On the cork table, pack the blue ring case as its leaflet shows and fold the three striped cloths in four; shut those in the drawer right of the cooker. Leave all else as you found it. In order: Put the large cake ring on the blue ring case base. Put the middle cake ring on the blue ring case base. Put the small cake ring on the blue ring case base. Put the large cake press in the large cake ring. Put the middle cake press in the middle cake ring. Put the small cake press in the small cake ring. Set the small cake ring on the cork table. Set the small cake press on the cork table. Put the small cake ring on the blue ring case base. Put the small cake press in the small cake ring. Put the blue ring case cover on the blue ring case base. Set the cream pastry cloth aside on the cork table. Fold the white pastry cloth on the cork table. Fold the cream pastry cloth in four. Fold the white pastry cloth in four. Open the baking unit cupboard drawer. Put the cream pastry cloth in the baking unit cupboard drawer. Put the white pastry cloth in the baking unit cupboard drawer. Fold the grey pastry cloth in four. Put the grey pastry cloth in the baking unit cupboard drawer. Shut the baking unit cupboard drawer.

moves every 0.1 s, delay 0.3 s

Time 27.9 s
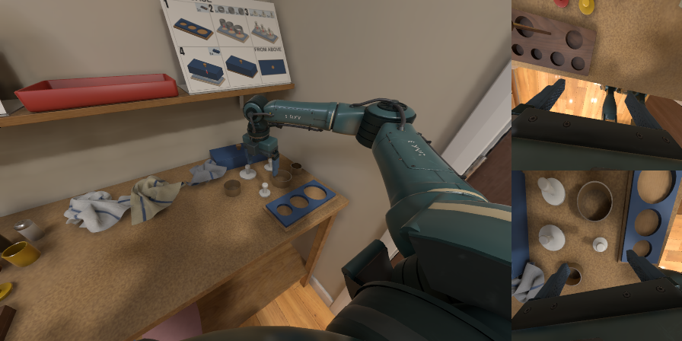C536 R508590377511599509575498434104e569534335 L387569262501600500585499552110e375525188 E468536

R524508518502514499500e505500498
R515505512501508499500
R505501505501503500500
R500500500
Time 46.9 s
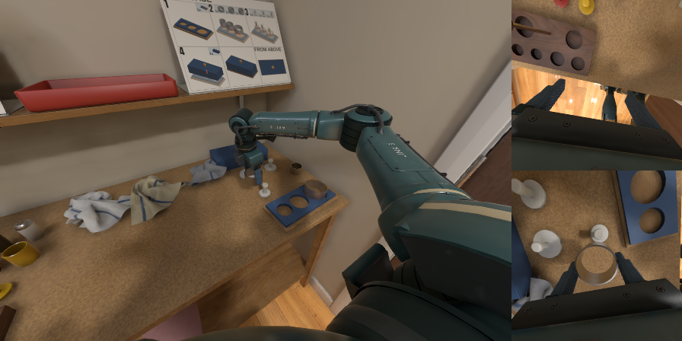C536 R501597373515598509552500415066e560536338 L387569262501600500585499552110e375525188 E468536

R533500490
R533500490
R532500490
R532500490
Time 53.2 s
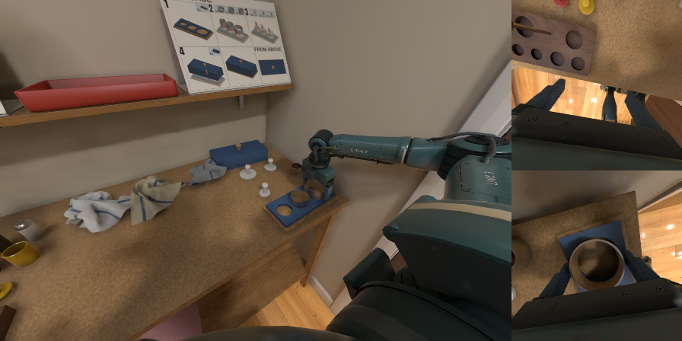C536 R559613373515599509552500415094e603543315 L387569262501600500585499552110e375525188 E468536

hold
R500500500500500500497
hold
R500500500500500500497
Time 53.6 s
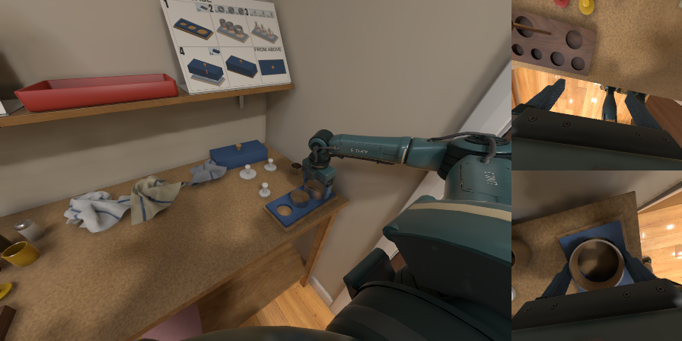C536 R559613373515599509552500415088e603543315 L387569262501600500585499552110e375525188 E468536

hold
R500500500500500500497
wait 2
R501500500
R502500501
R502500502
R502500502
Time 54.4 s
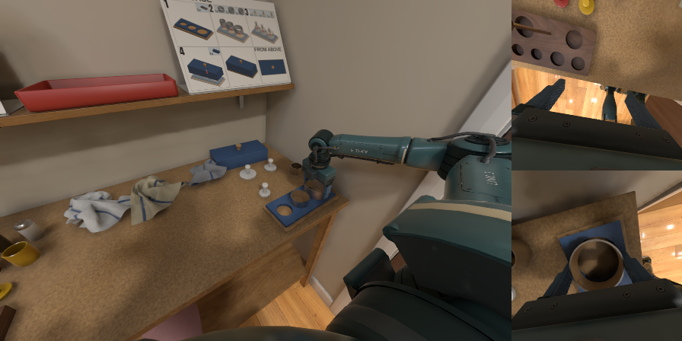C536 R559613373515599509552500415083e603543315 L387569262501600500585499552110e375525188 E468536

R502500501
R502500501
R502500501
hold
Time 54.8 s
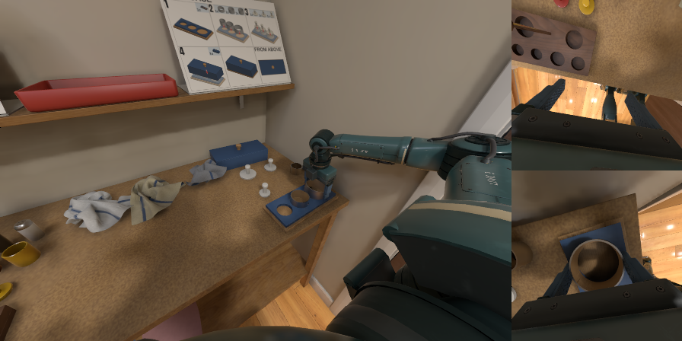C536 R560613374515599509552500415083e603543315 L387569262501600500585499552110e375525188 E468536

hold
R500499500500500500517
hold
R500500500
hold
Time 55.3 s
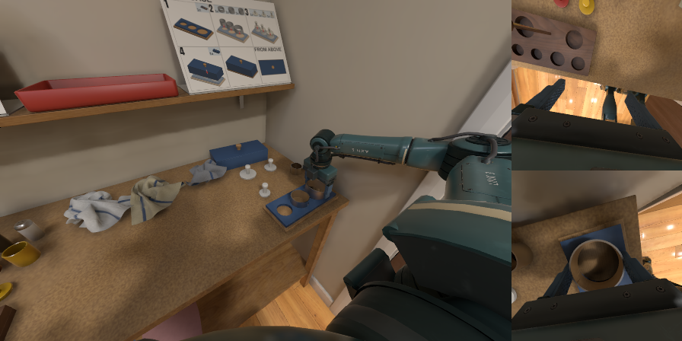C536 R561613374515599509552500415083e603543315 L387569262501600500585499552110e375525188 E468536

hold
hold
hold
hold
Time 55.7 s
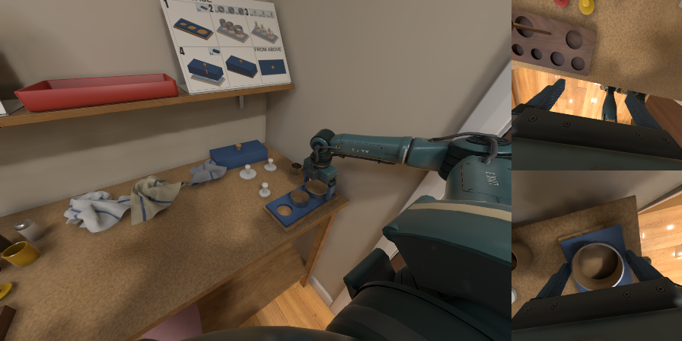C536 R561613374515599509552500415100e603543315 L387569262501600500585499552110e375525188 E468536

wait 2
R500493500
R500485500
R500482500
R500483500
R499484503
R498486507500500500497
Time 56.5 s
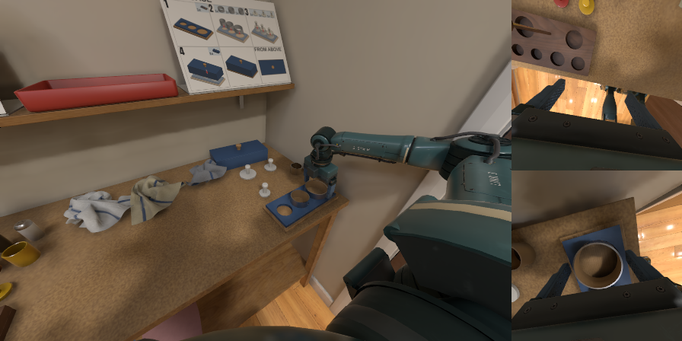C536 R561609374515599509552500415100e604542314 L387569262501600500585499552110e375525188 E468536

R495491514e491493509 Le500500500
R493495521
R491497527501500500497
R490500529
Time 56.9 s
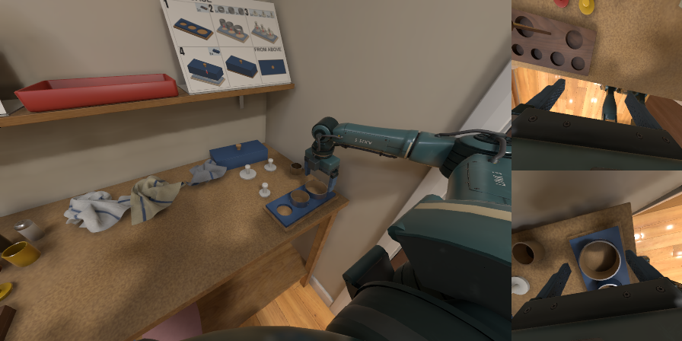C536 R560602376515599509552500415097e602541316 L387569262501600500585499552110e375525188 E468536

R490500530500500500497
R490500530
R490500530500500500497
R490501530
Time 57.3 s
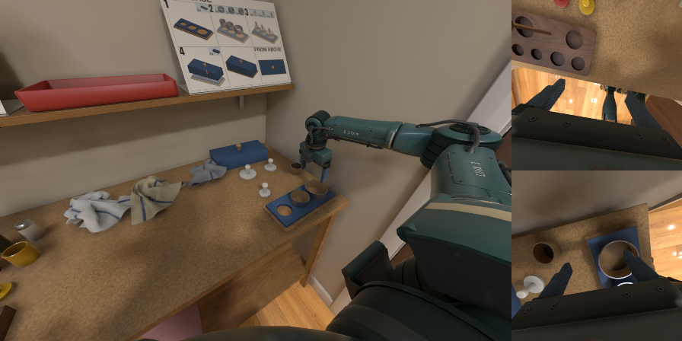C536 R557601386515599509552500415094e596539322 L387569262501600500585499552110e375525188 E468536

R490501530501500500497
R490500530
R492501528501500500497
R493503524
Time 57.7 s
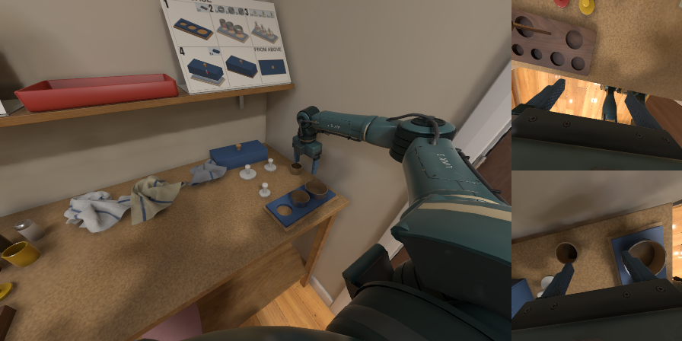C536 R552602399515599508552499415088e584539330 L387569262501600500585499552110e375525188 E468536

R496506517500500499497
R499507512
R501509507500500500497
R502510503
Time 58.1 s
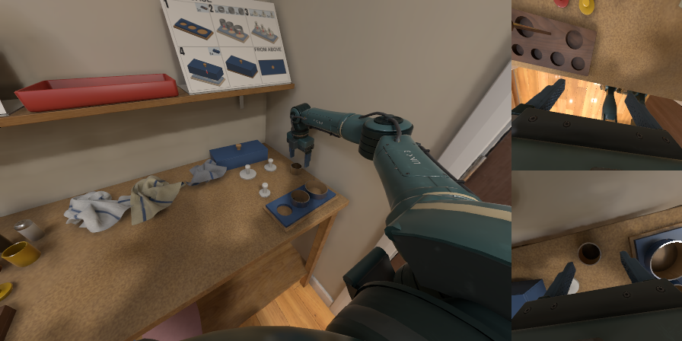C536 R549602410514599509552500415082e570541336 L387569262501600500585499552110e375525188 E468536

R502507501
hold
hold
hold
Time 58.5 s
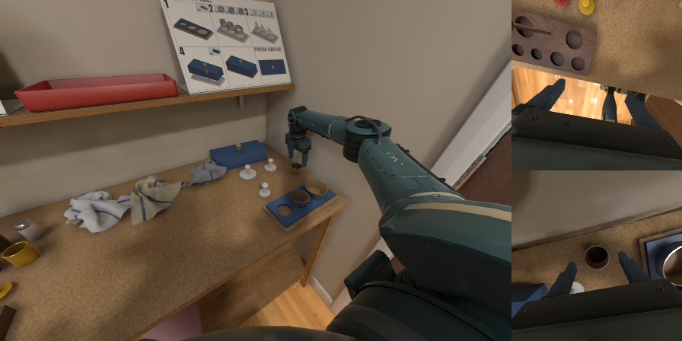C536 R549606413515599508552500415076e563544337 L387569262501600500585499552110e375525188 E468536

R500506500
R500513500
R500516500
R500516501
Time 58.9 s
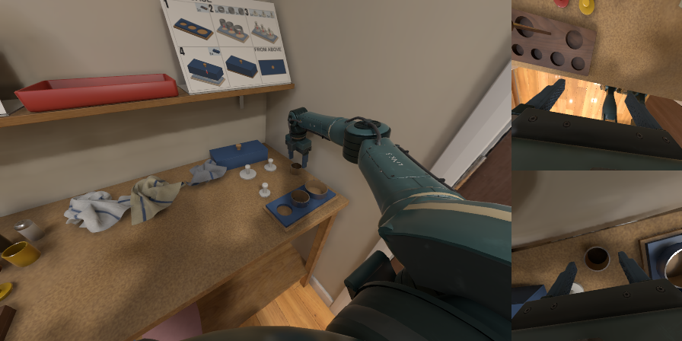C536 R549608414515599509552500415076e563544337 L387569262501600500585499552110e375525188 E468536

R500516501
R500515501
R500509500
hold
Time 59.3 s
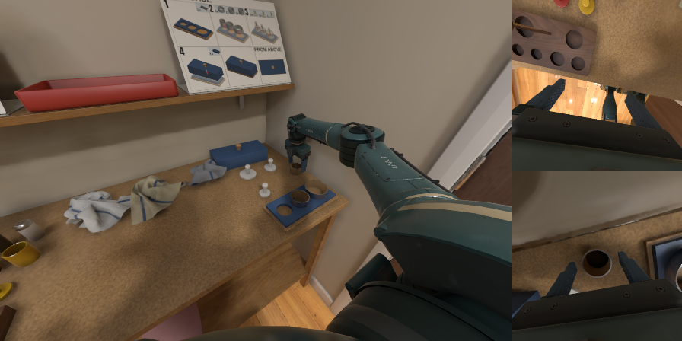C536 R549614414515599509552500415076e562547337 L387569262501600500585499552110e375525188 E468536

hold
hold
R500500500500500500497
R500500500500500500497
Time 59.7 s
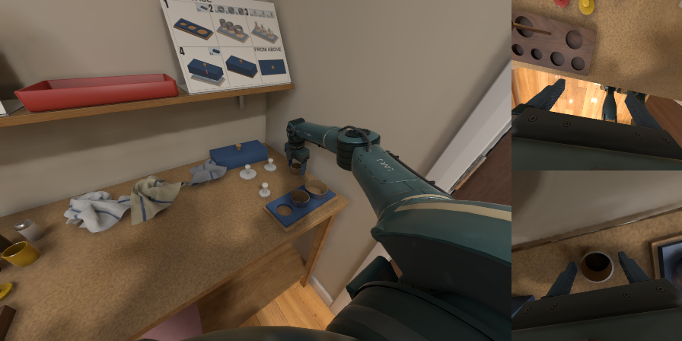C536 R549617414515599509552500415076e561549338 L387569262501600500585499552110e375525188 E468536

R500500500500500500497
R500500500500500500497
hold
R500500500500500500497
hold
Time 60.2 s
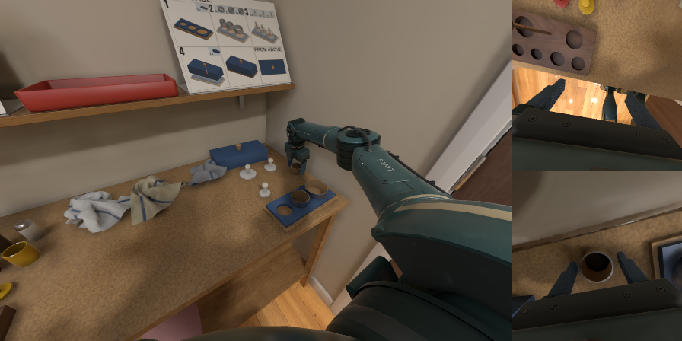C536 R549617414515599509552500415070e561549337 L387569262501600500585499552110e375525188 E468536

R500500500500500500497
hold
R500500500500500500497
hold
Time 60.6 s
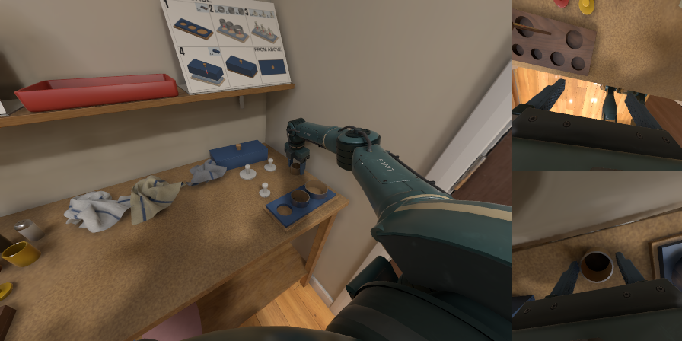C536 R549617414515599509552500415064e561549337 L387569262501600500585499552110e375525188 E468536

R500500500500500500497
hold
R500500500500500500497
hold
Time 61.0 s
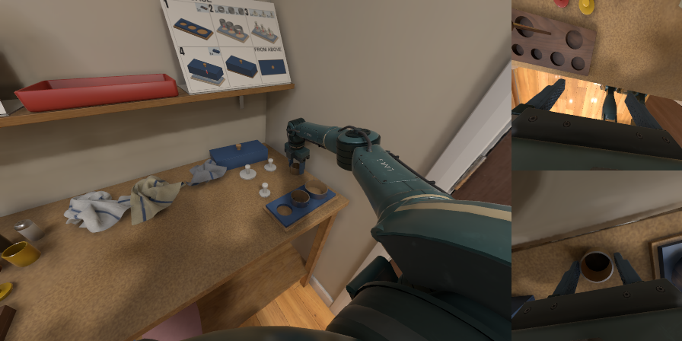C536 R549617414514599509552500415058e561549337 L387569262501600500585499552110e375525188 E468536

R500500500500500500497
hold
R500500500500500500497
hold
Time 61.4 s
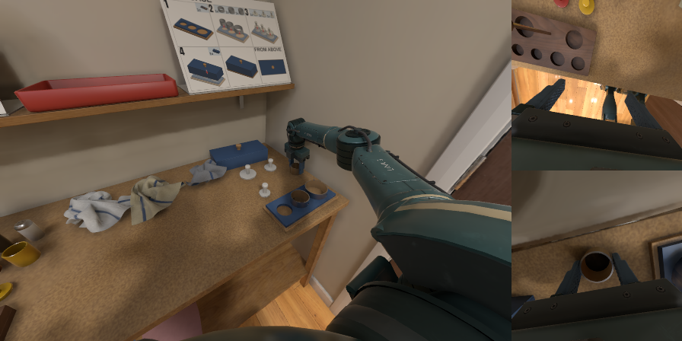C536 R549617414514599509552500415053e561549337 L387569262501600500585499552110e375525188 E468536

R500500500500500500497
R500500500500500500497
R500500500500500500497
R500500500500500500497
R500500500500500500497
R500500500500500500497
R500498500500500500497
R500490500500500500497
R500481499500500500497
R500477498500500500497
R499476498500500500497
R499476498500500500497
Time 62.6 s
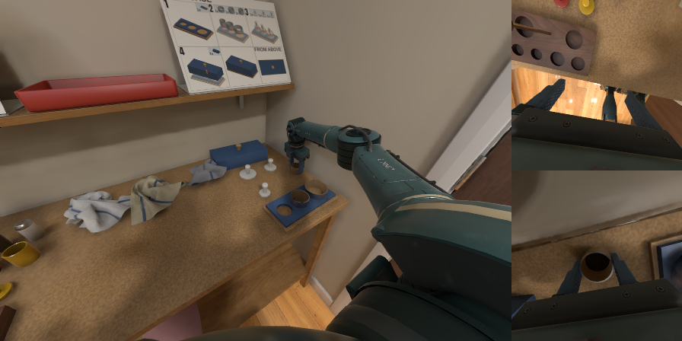C536 R549614414515599509552500415052e562547337 L387569262501600500585499552110e375525188 E468536

R499477498500500500497
R498480496500500500497
R496482492500500500497
R495487485500500500497
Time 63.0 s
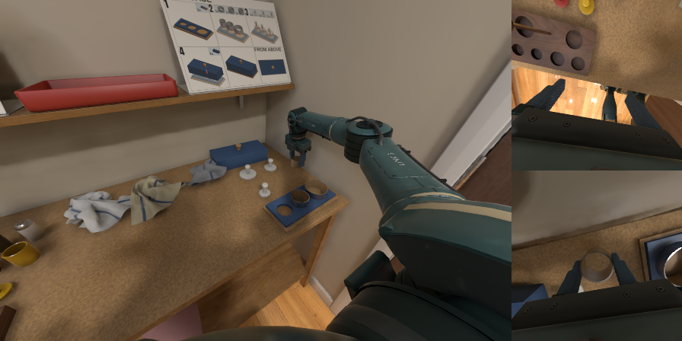C536 R548605413515599509552500415052e565543337 L387569262501600500585499552110e375525188 E468536

R493492478500500500497
R490496472500500500497e525493491
R489498469500500500497e524493490
R489499468500500500497
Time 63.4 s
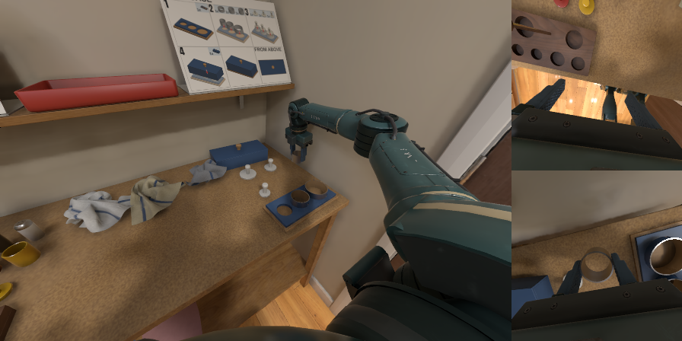C536 R547598409515599509552500415052e570539335 L387569262501600500585499552110e375525188 E468536

R489500468499500500497
R489500467
R488500468
R489500468
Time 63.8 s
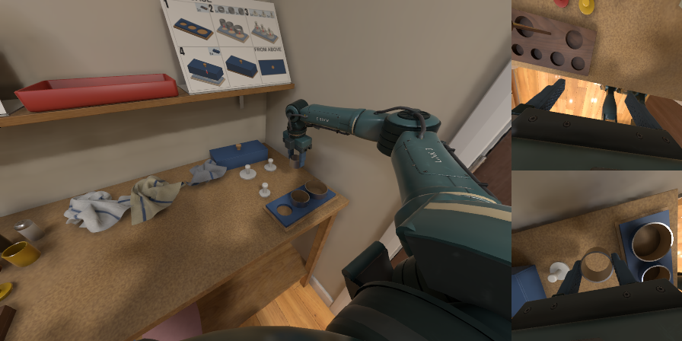C536 R543596397515598510552501415052e580537331 L387569262501600499585499552110e375525188 E468536

R489500468
R489499468
R489499468
R489500468
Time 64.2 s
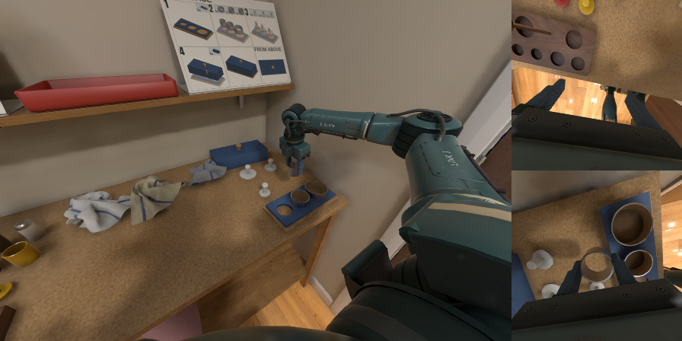C536 R538596383515598509552500415052e587537328 L387569262501600500585499552110e375525188 E468536

R489500468
R489500468
R489500469
R490501472
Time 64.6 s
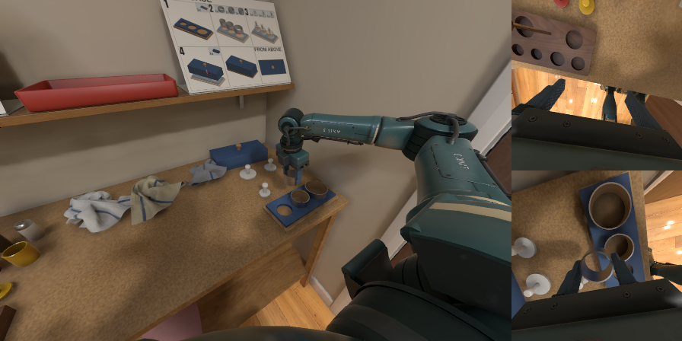C536 R533596368515598509552500415052e591537325 L387569262501600500585499552110e375525188 E468536

R491503476
R494507482
R496510489e498499501
R498513495
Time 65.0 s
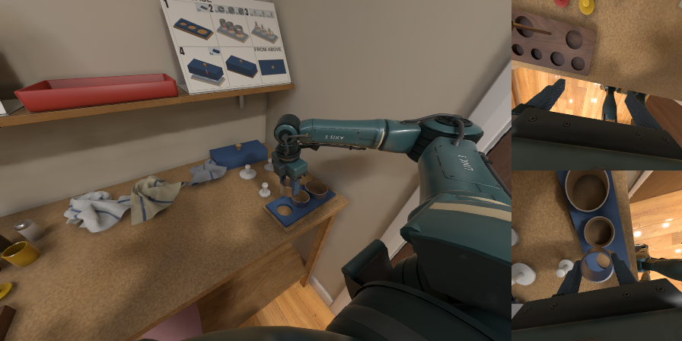C536 R529596356515598509552500415052e591537325 L387569262501600500585499552110e375525188 E468536

R499514499
R500515500
R500515501
R500515500
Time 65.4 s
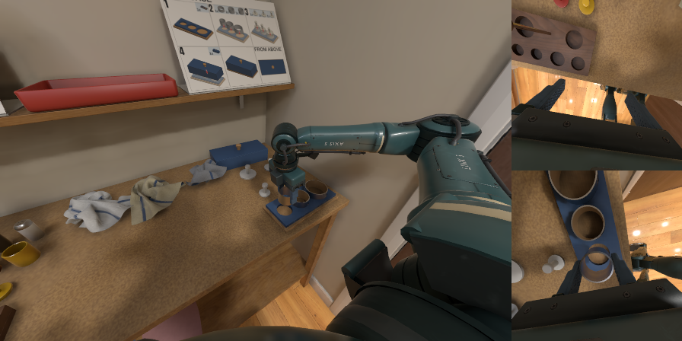C536 R527600351515598509552500415052e591537325 L387569262501600500585499552110e375525188 E468536

R500514500
R500509500
hold
hold
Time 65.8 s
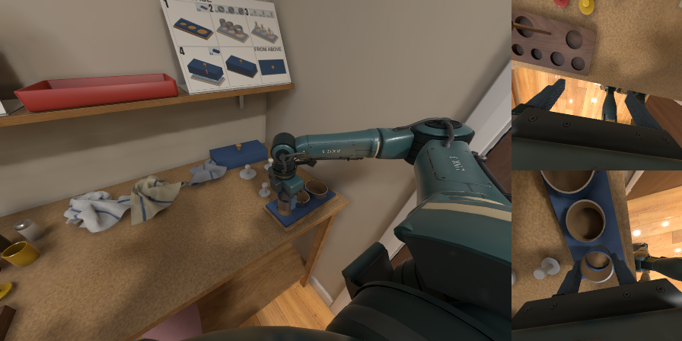C536 R527607351515598509552500415052e590539326 L387569262501600500585499552110e375525188 E468536

hold
hold
hold
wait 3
R500501500
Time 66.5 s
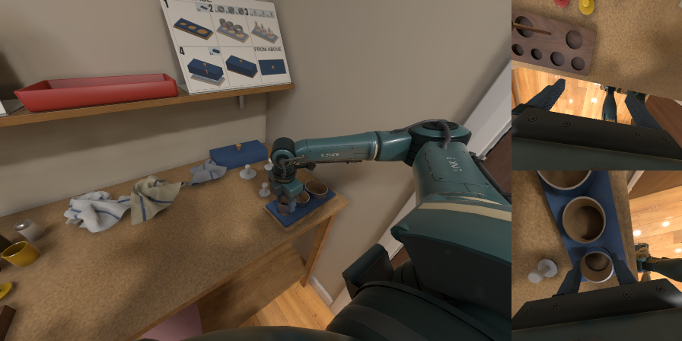C536 R527609351515598509552500415052e590540326 L387569262501600500585499552110e375525188 E468536

R500503500
R500505500
R500505500
R500505500
R500506500
R500506500
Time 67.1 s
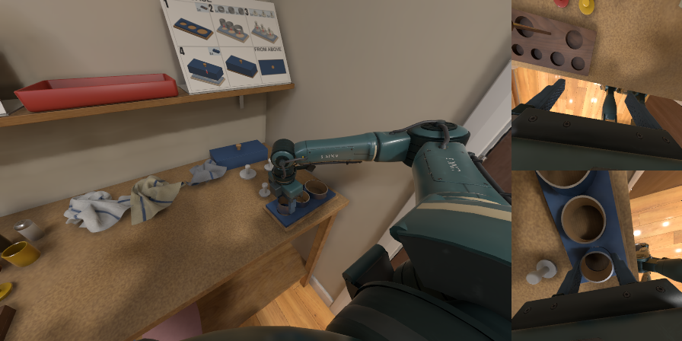C536 R527611351515598509552500415052e590540326 L387569262501600500585499552110e375525188 E468536

R500505500
R500503500
hold
hold
